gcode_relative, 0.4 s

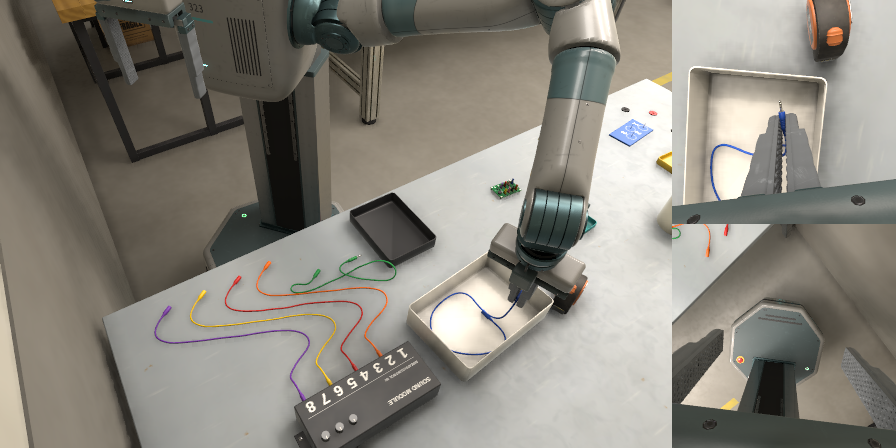R 362 7 331, 0 0 -100, 0 -100 0, 128. L 423 686 69, -20 8 -98, 37 93 0, 5. Camera 973 540 793, -63 -22 -74, -32 95 -1

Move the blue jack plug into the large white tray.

T2 G91 G1 X2.1 Y2.6 Z-30.1 A-0.3 B-0.6 C0.6 S0.0
